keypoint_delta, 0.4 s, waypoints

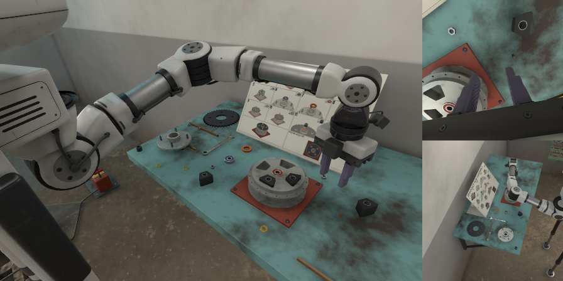R 263 400 417, -1 100 0, 48 1 -87, 40. Base. Camera 500, -5 55 83, 100 9 0

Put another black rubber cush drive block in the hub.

R573530469516500508488500496 B500500500
